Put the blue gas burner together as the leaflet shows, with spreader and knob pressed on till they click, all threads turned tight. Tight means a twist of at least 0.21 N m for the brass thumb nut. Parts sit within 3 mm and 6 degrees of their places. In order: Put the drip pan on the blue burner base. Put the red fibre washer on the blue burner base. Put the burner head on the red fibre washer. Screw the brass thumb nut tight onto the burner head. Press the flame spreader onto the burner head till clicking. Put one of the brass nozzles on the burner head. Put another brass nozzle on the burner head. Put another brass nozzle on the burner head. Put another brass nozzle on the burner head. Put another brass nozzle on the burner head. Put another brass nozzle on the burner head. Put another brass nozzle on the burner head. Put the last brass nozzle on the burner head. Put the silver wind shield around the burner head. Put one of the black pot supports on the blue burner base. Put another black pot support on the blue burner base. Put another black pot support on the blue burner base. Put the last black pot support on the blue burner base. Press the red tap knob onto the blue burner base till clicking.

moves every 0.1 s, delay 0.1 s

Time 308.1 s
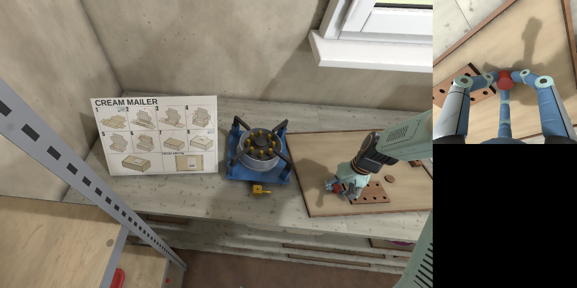C554 R610673325500600500449500586025t500480645i518510645m483510645e585541281

R496487497
R487482490500501500500
R476480483
R464480476500502501500
R454482472499503501500
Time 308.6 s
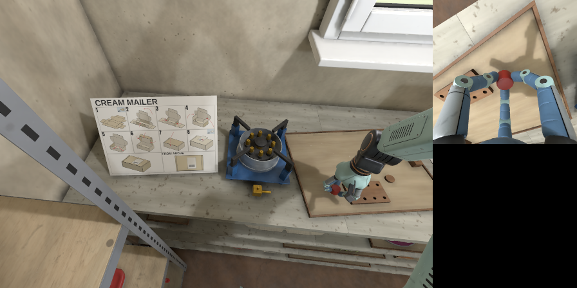C554 R602665320500600501450500587025t500480645i518510645m483510645e581534276

R447486472499503500500
R444489476500503500500
R441490484500503501500
R439491493499504501500
R439493506499504501500
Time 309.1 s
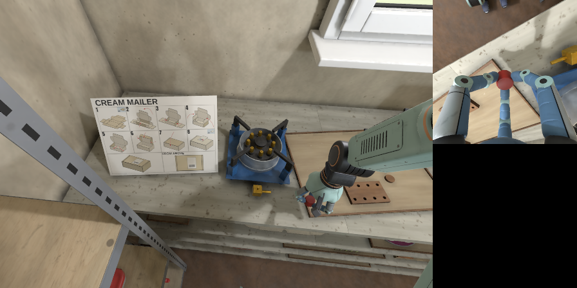C554 R572658308501600501456500590024t500480645i518510645m483510645e565521267

R440495517499503501500
R446497525500503501500
R452499529
R462503527500502501500
R472507522
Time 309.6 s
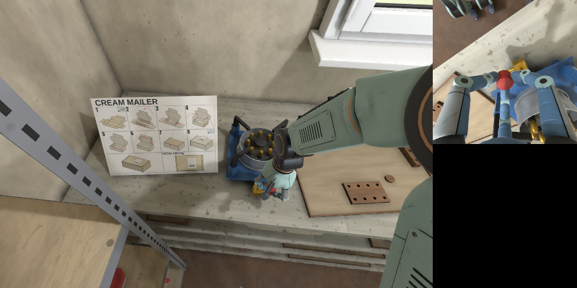C554 R544656319501600500460500592024t500480645i518510645m483510645e551522270

R483510513
R494511505
R499507501
R500502500
hold
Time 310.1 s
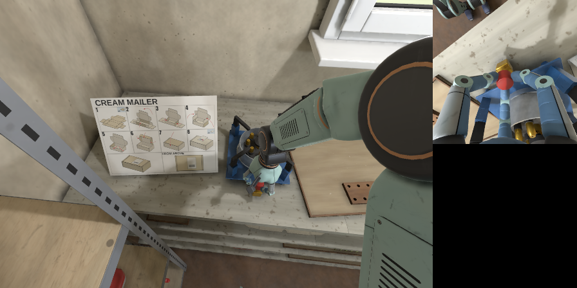C554 R537661324500600500461500592024t500480645i518510645m483510645e547527276

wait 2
R500501501501500500500t500532479i460478465m539478465
R500502501504500500500t500538472i455475453m544475453
R500504500504500500500t500538471i455475452m544475452
R500505500
R500505500501500500500t500537472
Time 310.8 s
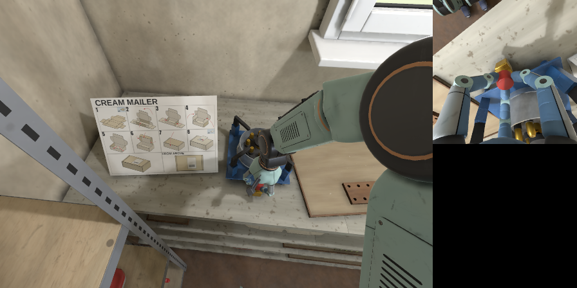C554 R537662324500600504461496592023t500481644i518510644m484511644e547527276

R500505500
R500506499
R500506500
R500506500
R500506500
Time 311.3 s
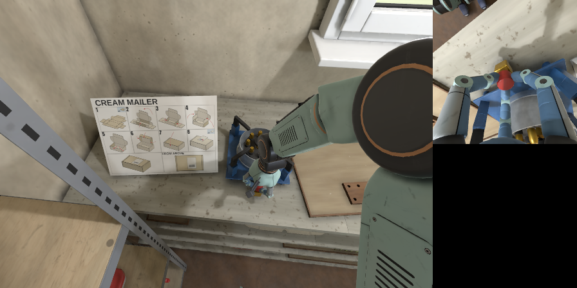C554 R537665324500600505461496592023t500481644i518511644m484511644e546528278

R500505500
R499506500
R499508500
R499509500t500536474i455474452m544474452
R499511500
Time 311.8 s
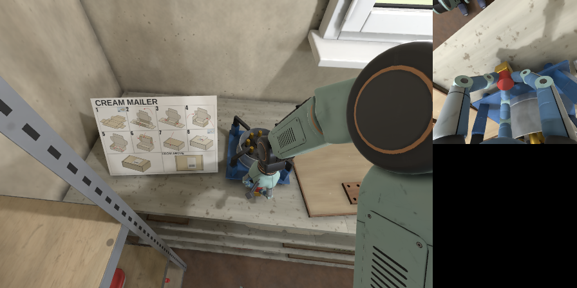C554 R537667324500600505462495592023t500481644i518511644m484511644e546530280

R499511500
R499511501t500537472i456474454m542473454
R499512501
R499514501
R500501502
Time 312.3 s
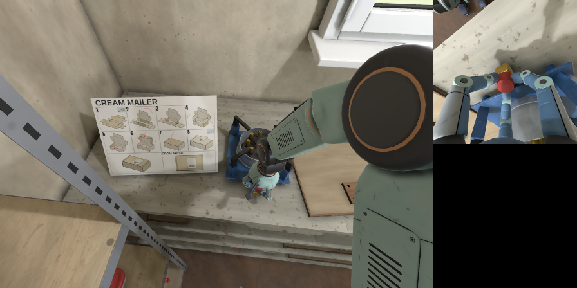C554 R537669325500600505461495592022t500482643i516512643m485512643e546531281

R499500502
hold
hold
hold
hold
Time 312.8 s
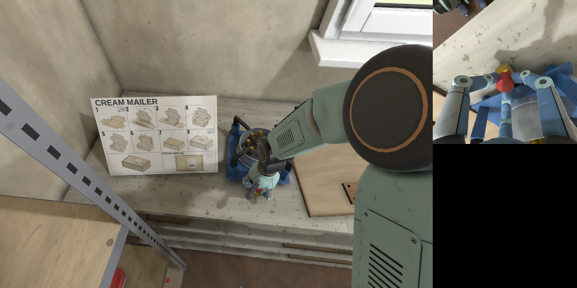C554 R538668324500600504461496592022t500481643i516511644m486512644e546531280

R499499501
R499498501
R499497501
hold
hold
R500500500500500500500
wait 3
Rt500524486i469481477m530480477
Rt500504498i494496497m506496497
Rt500498500i501501500m499501500
Rt500498500i501501500m499501500
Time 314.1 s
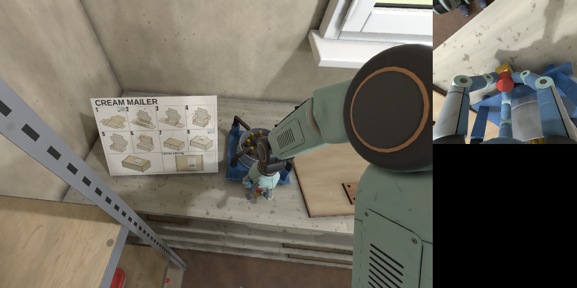C554 R538668324500600504461496592025t500480643i517512644m484512645e546531280

hold
hold
R500498500
R499494500
R500489500m501499499
R502484498500501500500t500502499
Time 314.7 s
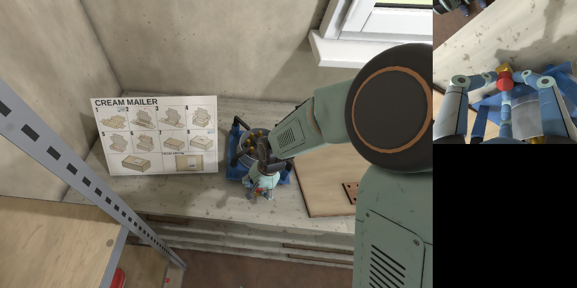C554 R538666324500600504461496592029t500477644i519513645m483514645e546529278

R506482494500504500500t500490500i509505500m490505500
R514485486500509500500t500475503i522511502m477511502
R523488480500515500500t500463503i532517502m466517502
R529491476499520501500t500470502i528515501m471514501
R533493474499523501500t500482500i518510500m481509500
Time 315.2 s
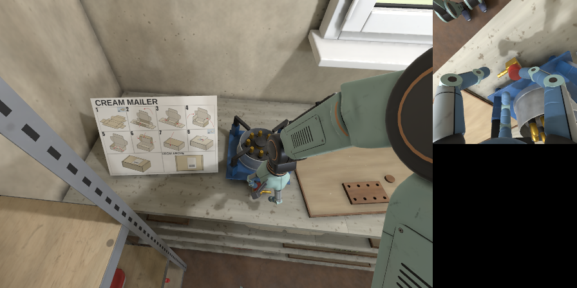C554 R544659318500600505474496596069t500456646i536522647m465522646e550523271

R536495476499523500500t500493500i509504500
R538496480499524500500t500497500i504501500
R539497486499525501500
R540498492499525501500
R540499499498525500500
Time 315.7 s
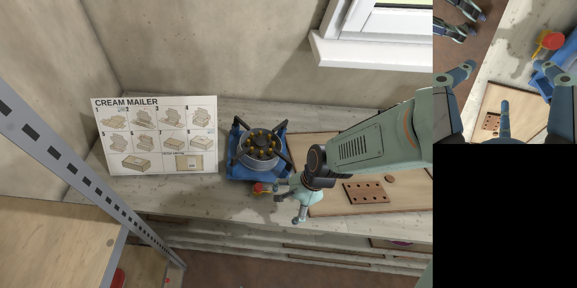C554 R565656306500600503524497597109t500437647i554531647m446531647e561518262

R540500506498525499500m499500500
R540500514499524499500
R539501518499524500500
R536502519499523500500
R531503519500520499500
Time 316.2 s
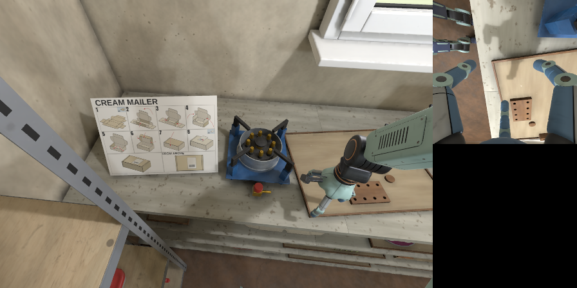C554 R587656311500600500566500575110t500437647i554531647m446531647e571523267

R527504518500516499500
R522505516500513500500
R517506513500510500500
R513507509500507499500
R507507505
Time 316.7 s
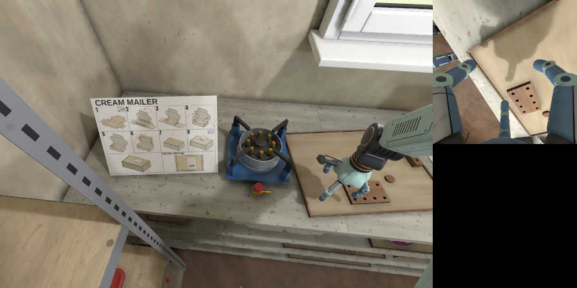C554 R600659320500600500583500555110t500437647i554531647m446531647e577529272

R503505503
hold
R500501500500500500500
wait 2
B500499500
B501495500
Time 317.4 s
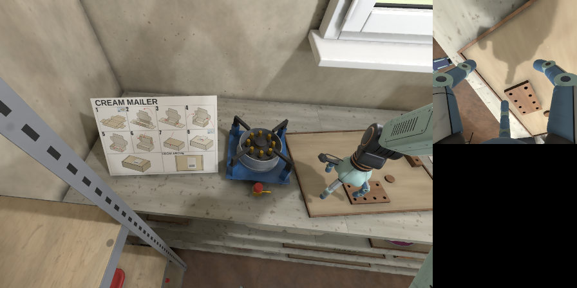C554 R601661321500600500584500554110t500437647i554531647m446531647e578530273

B503488500
B505481500
B507476500
B508471500
B509468500
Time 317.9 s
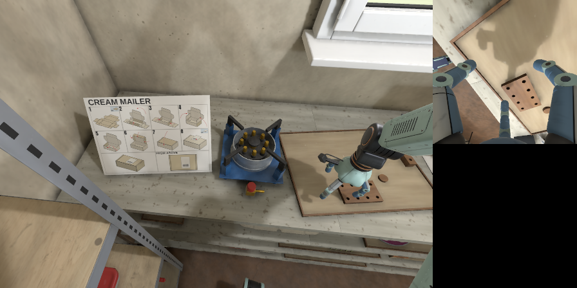C554 R601660321501600500584500554110t500437647i554531647m446531647e578530274

B509467500
B509467500
B508469500
B507471500
B506476500
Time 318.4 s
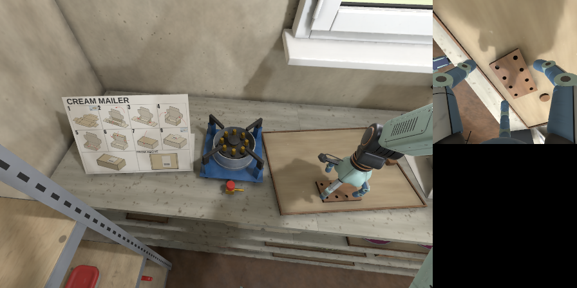C554 R601661321500600500584500554110t500437647i554531647m446531647e579530273

B505482500
B503489500
B501495500
hold
hold
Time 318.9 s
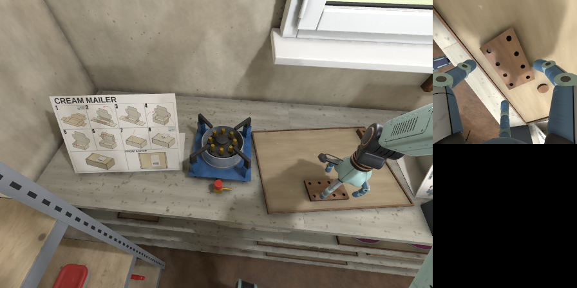C554 R601661321500600500584500554110t500437647i554531647m446531647e577530273

hold
hold
R501503500t500495500i504503500m496503500
R501506500t500491500i508505500m492505500
R501506501
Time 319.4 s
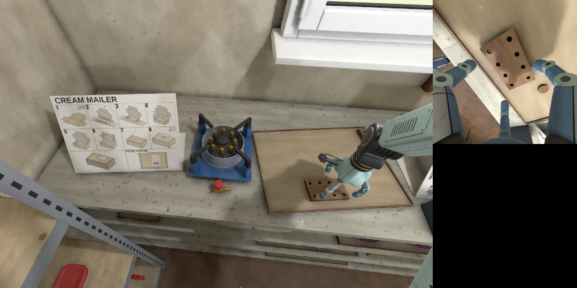C554 R601661321500600500584500554111t500436647i555532647m445532647e578531274

R500505501
hold
hold
hold
hold
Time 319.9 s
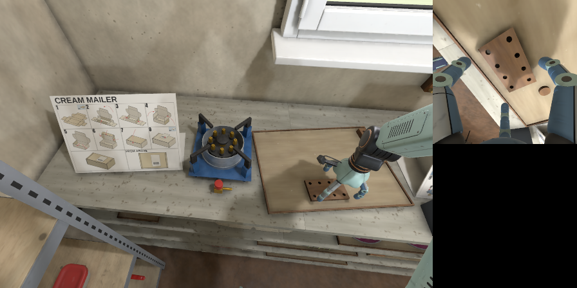C554 R601663321500600500584500554128t500428647i562536647m438536647e578532275

hold
R500505499
R500510499
R499515499
R499519500
R500518500
